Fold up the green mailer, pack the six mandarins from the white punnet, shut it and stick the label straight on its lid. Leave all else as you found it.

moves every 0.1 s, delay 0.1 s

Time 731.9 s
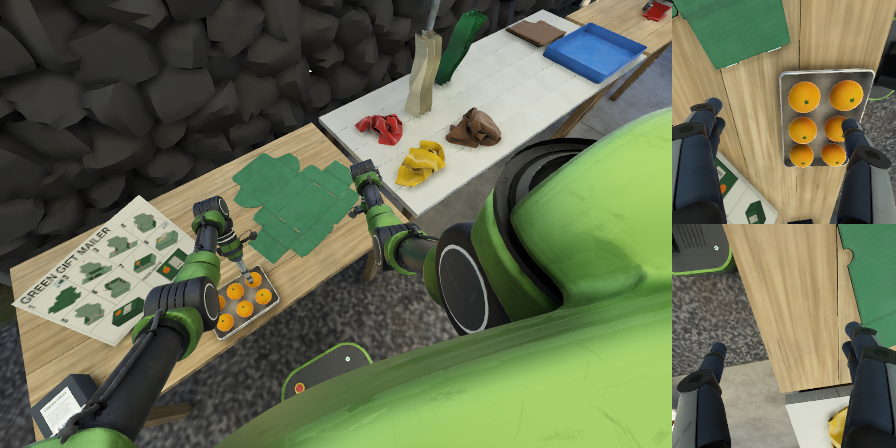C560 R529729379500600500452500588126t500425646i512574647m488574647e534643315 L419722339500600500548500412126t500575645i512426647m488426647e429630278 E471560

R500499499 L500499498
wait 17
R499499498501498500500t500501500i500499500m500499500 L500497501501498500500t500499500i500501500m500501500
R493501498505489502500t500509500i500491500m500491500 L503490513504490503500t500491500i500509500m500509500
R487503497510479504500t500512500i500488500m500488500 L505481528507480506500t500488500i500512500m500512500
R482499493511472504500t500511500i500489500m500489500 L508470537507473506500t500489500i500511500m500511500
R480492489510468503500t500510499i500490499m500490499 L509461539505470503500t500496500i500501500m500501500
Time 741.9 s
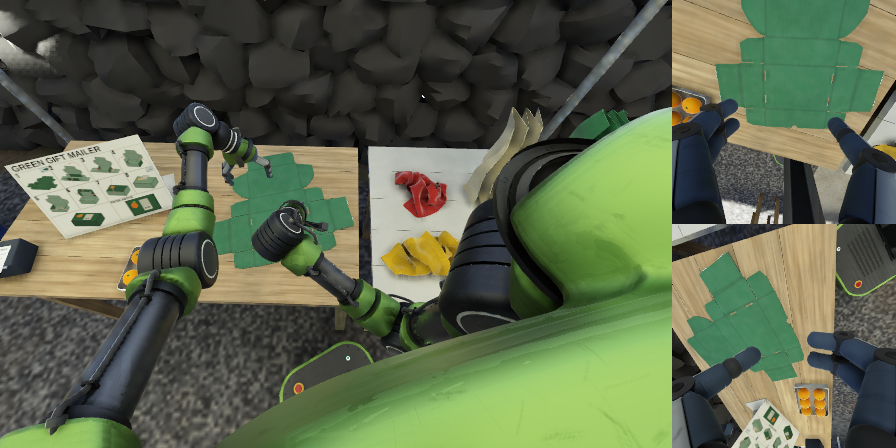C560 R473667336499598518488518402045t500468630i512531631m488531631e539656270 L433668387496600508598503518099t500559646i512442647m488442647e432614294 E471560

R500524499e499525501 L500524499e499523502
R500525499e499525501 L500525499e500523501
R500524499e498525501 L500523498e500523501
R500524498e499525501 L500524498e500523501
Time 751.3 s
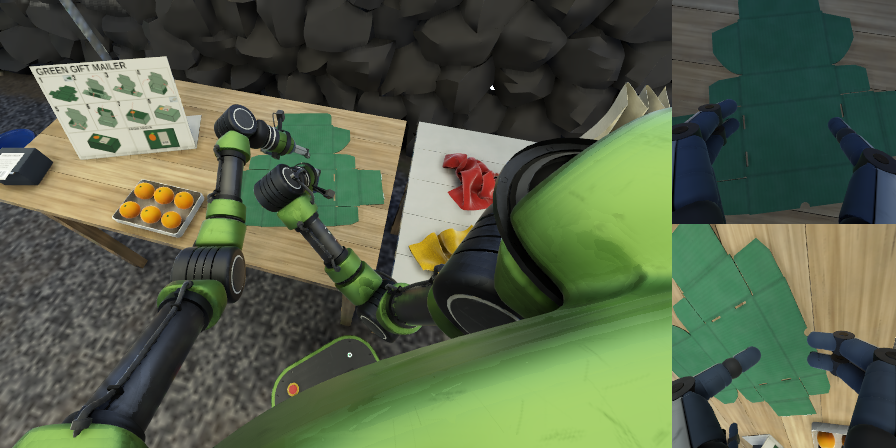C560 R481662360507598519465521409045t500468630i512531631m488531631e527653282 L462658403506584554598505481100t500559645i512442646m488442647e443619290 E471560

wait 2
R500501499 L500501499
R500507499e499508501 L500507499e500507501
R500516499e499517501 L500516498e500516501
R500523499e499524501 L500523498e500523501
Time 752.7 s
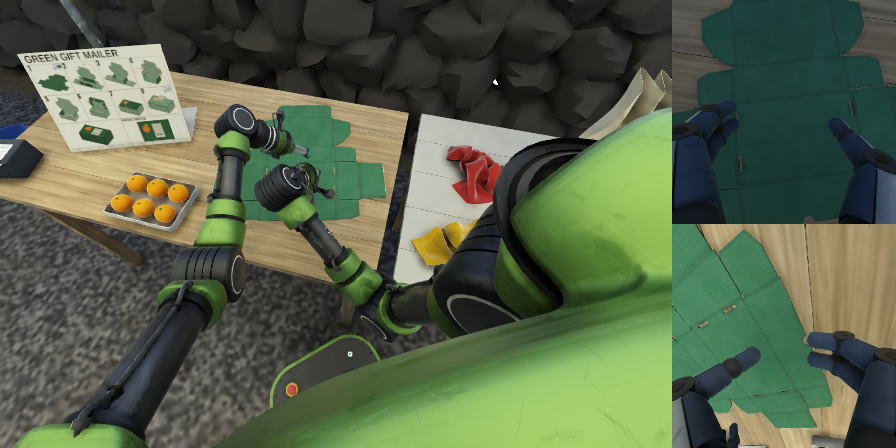C560 R481662360507598519465521409045t500468630i512531631m488531631e527653282 L462658403506584554598505481100t500559645i512442646m488442647e443619290 E471560

R498534498 L497541500500499500500
R497546497500499500500 L497553499499499500500
R497545497 L497547499499499501500
R498531498 L498536499
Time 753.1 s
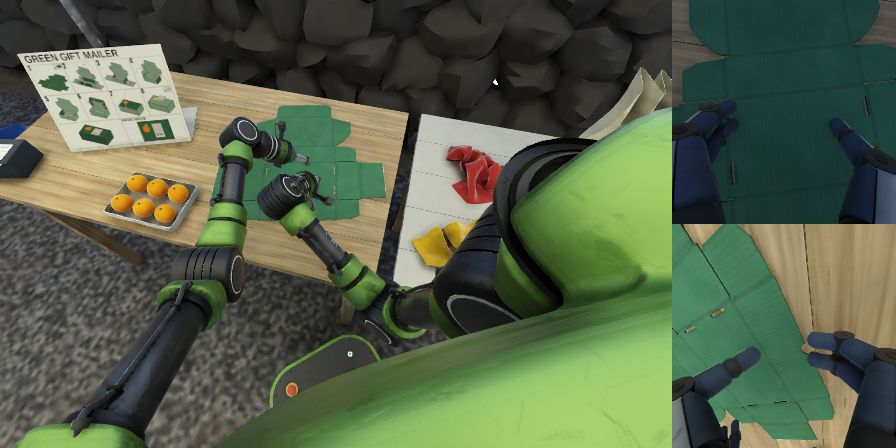C560 R480671359507598519465521409045t500468630i512531631m488531631e530654279 L462670403506584553598505482100t500559645i512442646m488442647e443619290 E471560

L499527498
L500522498
L500518498
L500516497
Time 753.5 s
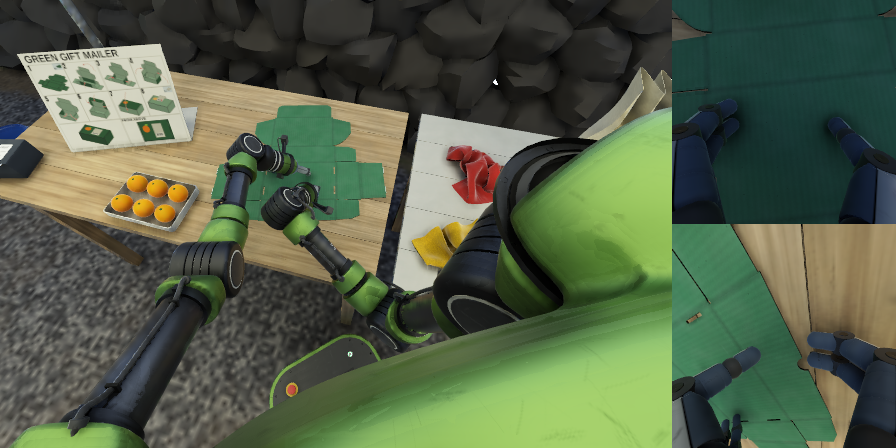C560 R480679359507598519466521408045t500468630i512531631m488531631e532654278 L461680404505585553598505482101t500559645i512442646m488441646e443617292 E471560

hold
hold
L500516497t500500501
hold
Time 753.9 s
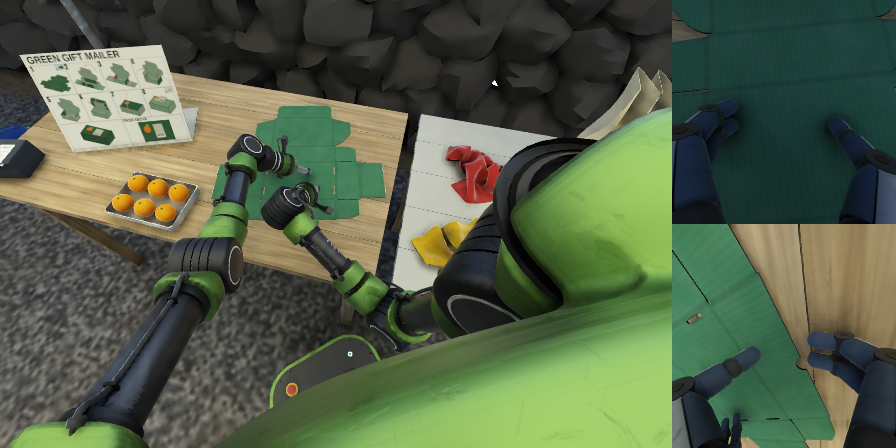C560 R479679360507598520466521408045t500468630i512531631m488531631e531654279 L461680405505584554598505482101t500560645i512442646m488441646e442615295 E471560

Lm500502501
Lt500499501m500502502
R500501502
R500501504
hold
Lm500502502
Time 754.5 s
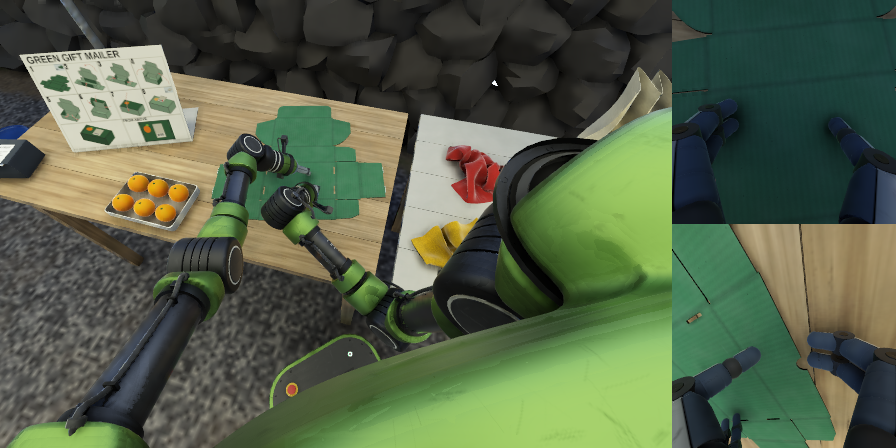C560 R479679361507598520466521408045t500468630i512531631m488531631e531654279 L461680405505584554598505482101t500559645i512442646m488441646e442615295 E471560

hold
Lt500499501
hold
R500502501
R499507502 Lm500503502
R499512504
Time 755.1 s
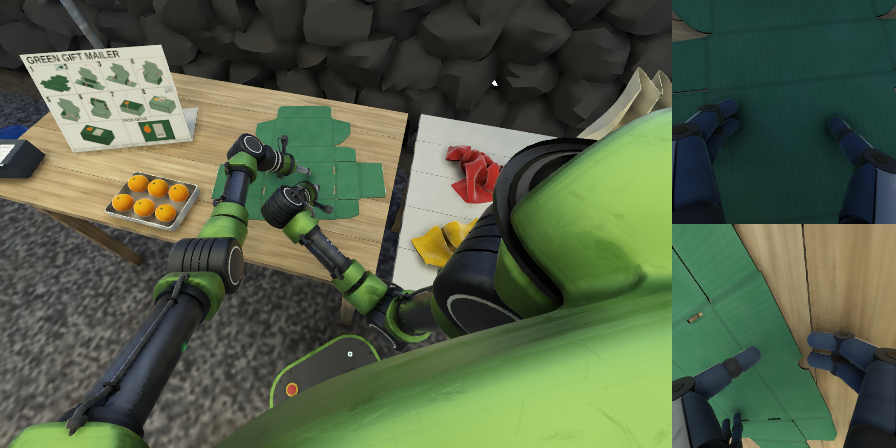C560 R479679361507598520466521408045t500468630i512531631m488531631e531654280 L461680405505584554598505482100t500559646i512442646m488441647e443615295 E471560

R499515505
R500514507 Lm500503501
R500511509501500499500
R500506511
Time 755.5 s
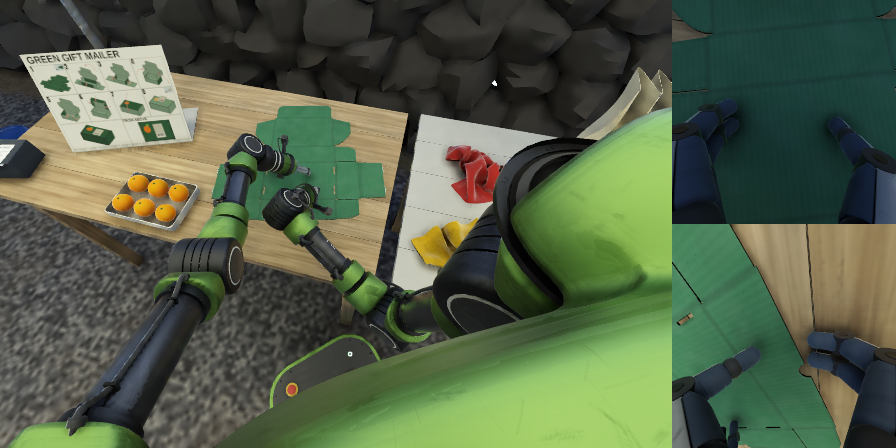C560 R479684363507598520466521408045t500468630i512531630m488531630e531654280 L461680405505584554598505482100t500559646i512442646m488441647e443615295 E471560

R500504513502500499500
R501503514504500500500
R501501512510500504500
R501499509517501509500i500500501m500495502
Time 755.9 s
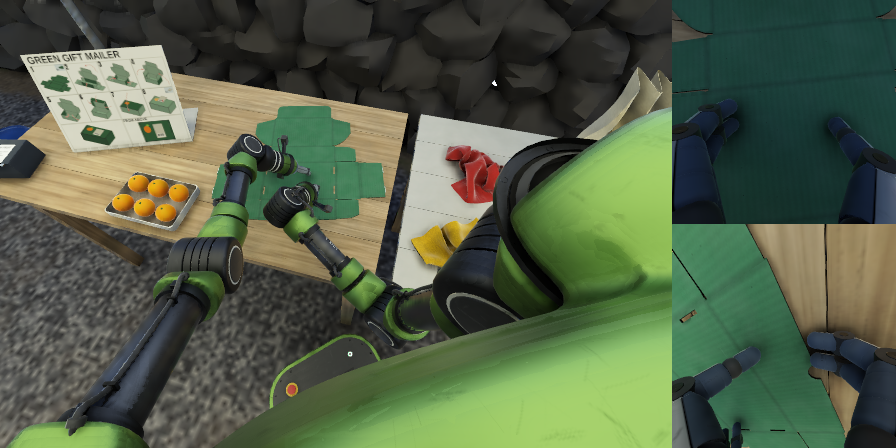C560 R479684366508597522466523409047t500468630i512531630m488535629e530654281 L461680406505584554598505482100t500559646i512442646m488441647e442615295 E471560

R501498506522500516500m500492502 L500517497m500504501
R502497504524498521500m500489501
R501498506520493524500m500487500
R500498508515487524500m500485499 Lt500499500m500506501
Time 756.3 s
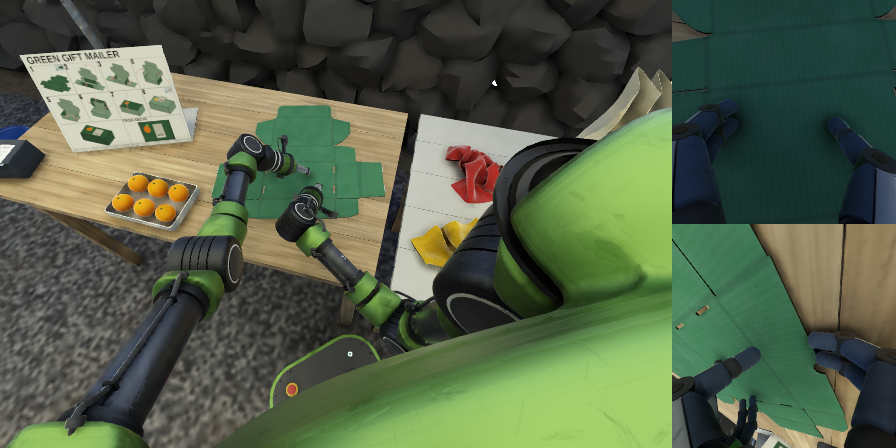C560 R479682367491590542463536415050t500468630i512531630m488539632e540655272 L461680406506584555598505482101t500559646i512442646m488440647e442615295 E471560

R499496511508481518500m500483497
R497492513503479509500m500482496
R496484516499482495500i500498502m500481495 Lm500507501
R495478518497488483500m500481495
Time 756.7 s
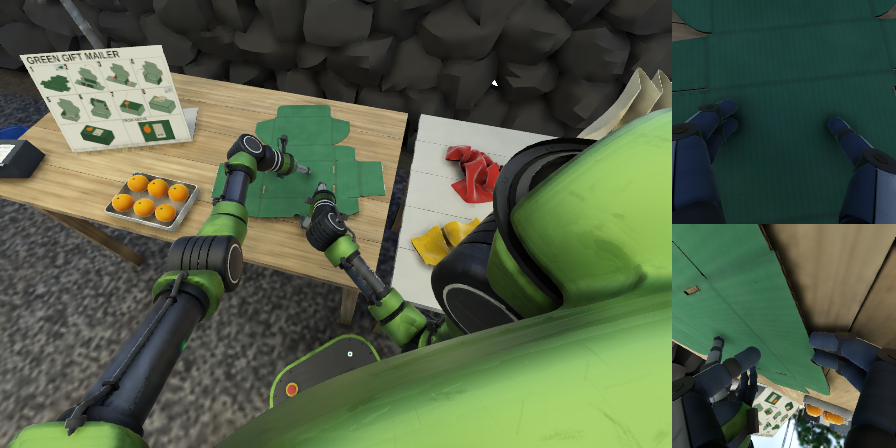C560 R478680369461581544475537411049t500468630i512533630m488536633e547655262 L461680406505583555598505483101t500559645i512442646m488440646e442614295 E471560

R495475521496493475500m500482494
R496476523497497472500i500494500m500491497 Lm500508501
R501477524500499475500i500487498m500506501
R508481526503500480500i500482497m500510503 Lm500509502
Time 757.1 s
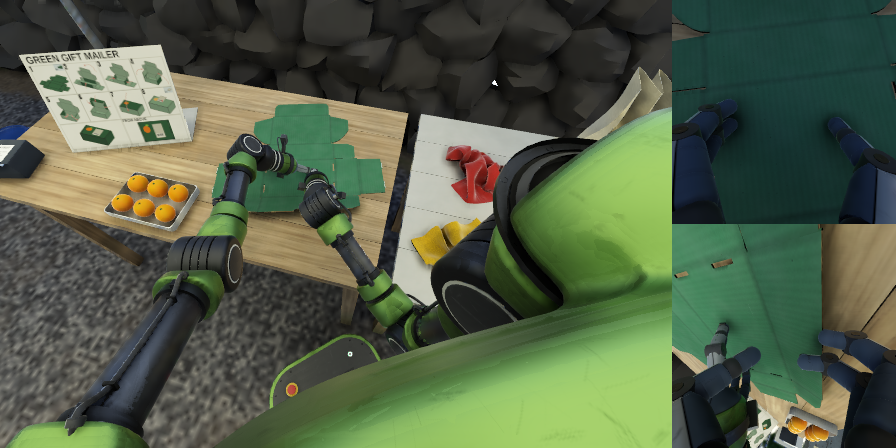C560 R478672374483591538494537407047t500468630i512544633m488520628e537655275 L461680406505583555598505483101t500559645i512442646m488440646e442614295 E471560

R514488529503500486500i500479496m500509502
R518495531502501490500i500478495
R520503533498501494500i500479495
R521510534495501497500i500480496m500503501 L500517492497500500500t500498501
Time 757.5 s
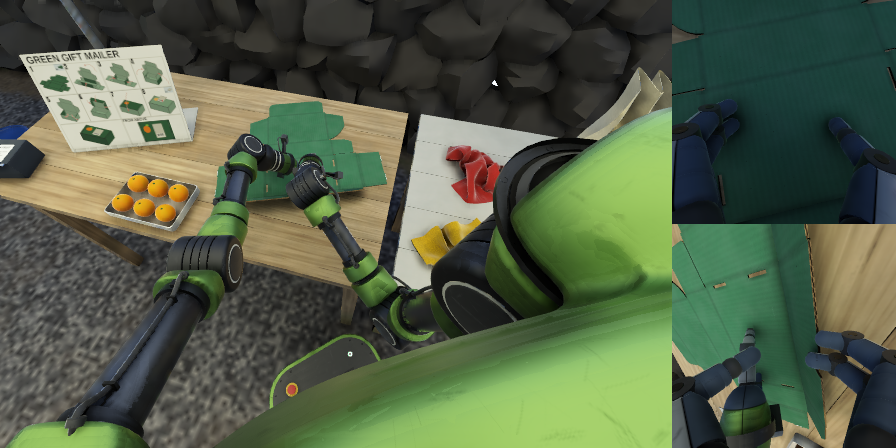C560 R482667382497592539500539408048t500468630i512537631m488528630e533654281 L461680407505583555598506483100t500560645i512442646m488442646e443615295 E471560

R519518533491500498500i500481496
R516524532490500499500i500482495m500506504
R511527529491500499500i500482495m500507505 L500517494
R505526525494500500500m500507506
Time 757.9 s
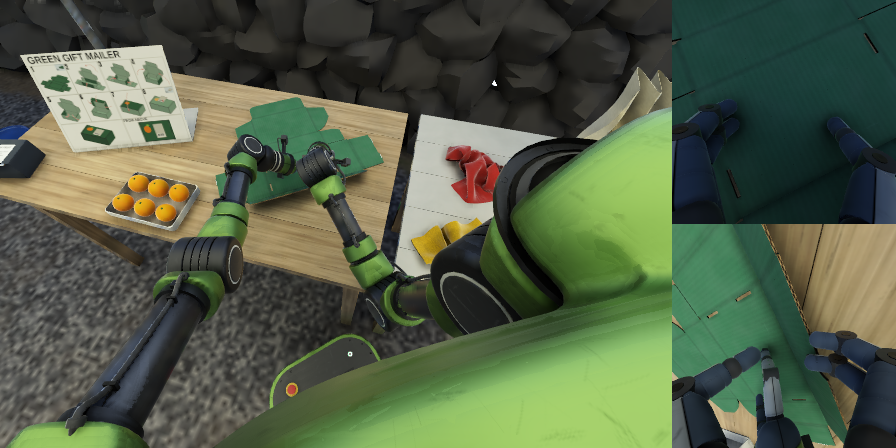C560 R489672393500596527500527404045t500468630i512532631m488528627e529652292 L461680407505583555598505483099t500558646i512442646m488441647e442615295 E471560

R501517517 Lt500501500
Ri500481494m500505505 Lt500502500m500511502
Lt500504500m500513502
Ri500480493 Lm500514502
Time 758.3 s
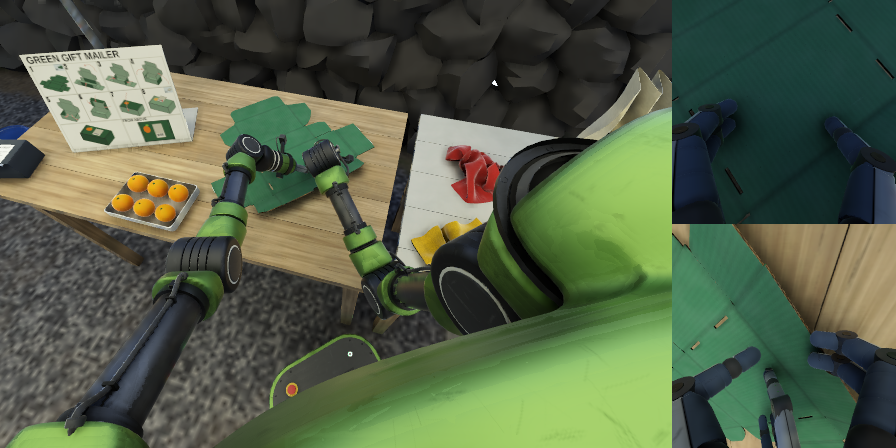C560 R490676397500597522500522403047t500468630i512534632m488531630e528651294 L460680407505583555599504484098t500555646i512442646m488438646e442615295 E471560

Ri500479492 Lt500506499
R498504503i500479491 Lm500515501
R500503499m500503504 Lt500507499m500516502
R502503494505501500500i500478490 Lm500516502
R505504490512500500500 Lt500507499m500516502
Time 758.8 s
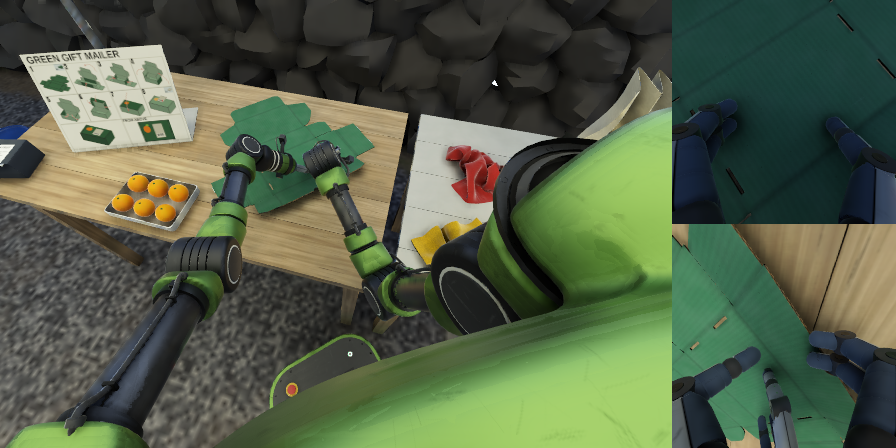C560 R491677395500597524500524403044t500468630i512531632m488528631e530652292 L460680406505583555599505484099t500557646i512442646m488440646e442615294 E471560

R508504488519500500500i500481489m500507504 Lm500516502
R511505487525499499500 Lt500506499m500516502
R512504488525499499500i500485488m500513505
R509503491518498499500i500486488m500515506
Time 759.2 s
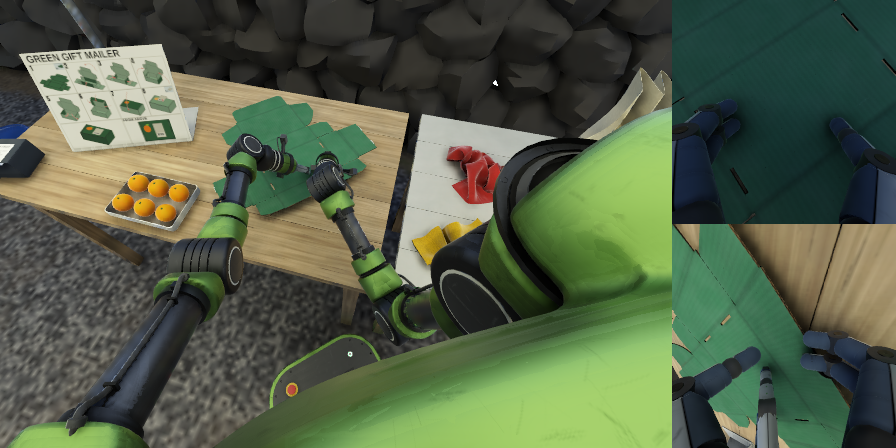C560 R494678392499588547500547412040t500468630i512526632m488524629e537655277 L461680406504584555598506484102t500563645i512442646m488445646e443615294 E471560

Ri500488489m500516505
Ri500510504 Lt500500501m500511502
R500501500501500499500i500515508m500505500
Ri500515508m500502500 Lt500499501m500510503
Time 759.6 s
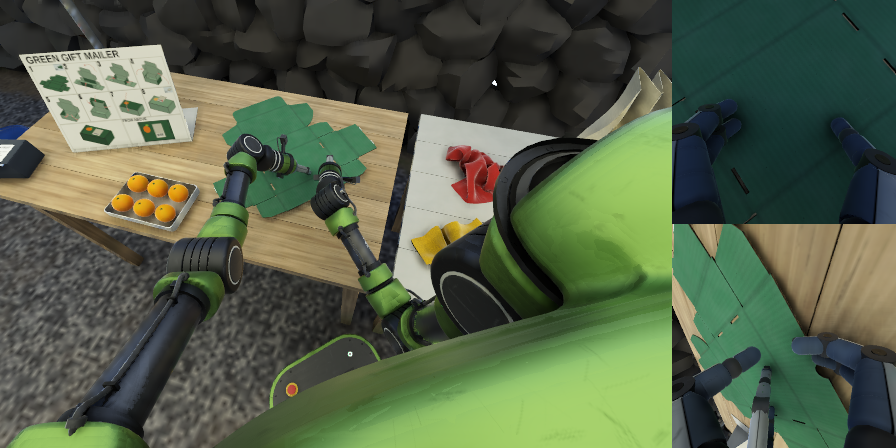C560 R494678391499584554501554416042t500468630i512518624m488536634e539655273 L460680406504584555598506484102t500562645i512442646m488444646e442615294 E471560

R501501500m500501499 Lt500499500
R501500500500501501500m500497498 L502514494t500498500
R503496499498504505500m500494498 L500505495499501500500t500498500m500510502
R504492499497508509500m500494498 L496496496t500498500m500510502
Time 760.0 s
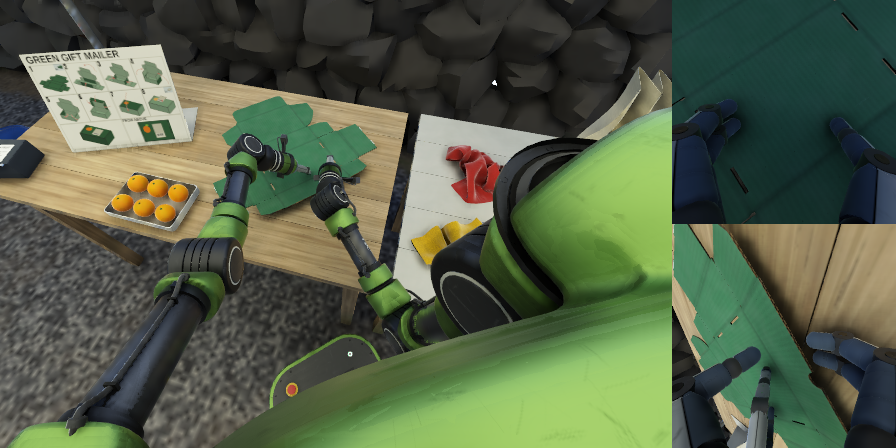C560 R495678390498584554499554416047t500468630i512530630m488535632e539655273 L460680406504584555598506484101t500561645i512442646m488444647e443616294 E471560

R504491504495515516500 L489490492500500498500m500509502
R502492509493520521500 L481486488t500498500
R501493513492523525500 L474487483501500497500m500497499
R500494514492523525500m500498499 L470491480500500497500m500492498
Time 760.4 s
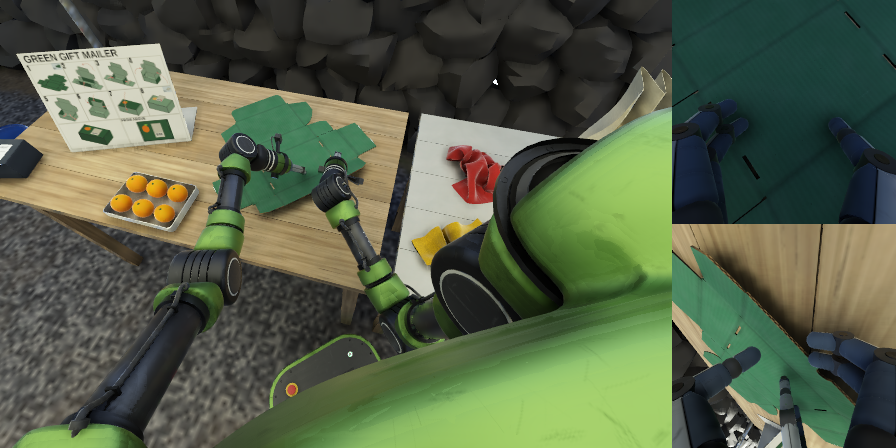C560 R496676392491587549474546415046t500468630i512530630m488532631e538655274 L456677402505584554599505484095t500559645i512442646m488452649e441620289 E471560

R500496515492524525500 L468497479500500497500m500491498
R500497516491525524500 L471501481
R501497516491525524500 L478507485
R501496516492525524500 L486512490500500499500
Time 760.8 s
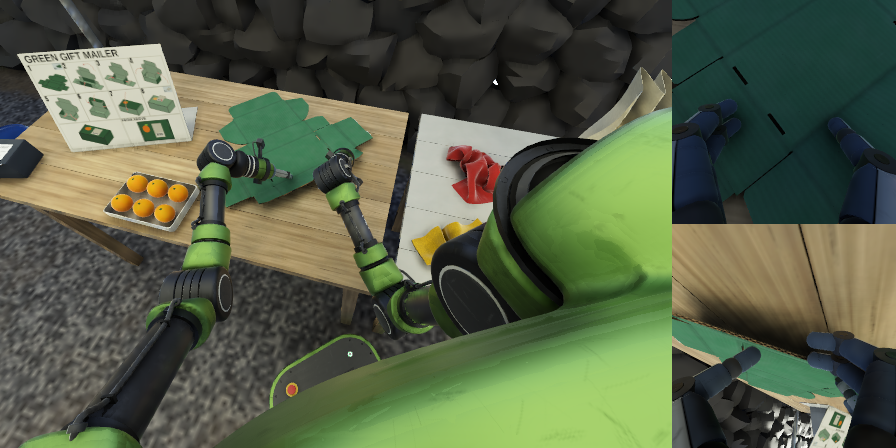C560 R496675397478587545438523425045t500468630i512530630m488531631e535654283 L446676396508583555599502484099t500559645i512442646m488443647e436627283 E471560

R501496516492526524500m500497499 L493517493
R500496516492526524500m500496498 L497517496
R500497514492526523500m500497499 L500514497m500499500
R500498513492526522500m500499500
